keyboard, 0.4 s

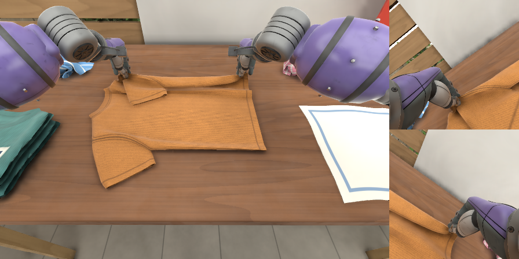R 142 300 492, 0 97 25, 0 -25 97, 0, tips 16 44 124, 23 51 126, 7 52 126, -12 47 122. L -209 299 493, 0 97 25, 0 25 -97, 0, tips 17 -39 126, 22 -52 126, 8 -54 127, -12 -47 122. Base. Head 0 49. Camera 348, 0 75 66, 100 0 0

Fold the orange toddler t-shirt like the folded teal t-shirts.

R> r8 w22 i3 L> r8 w21 i2
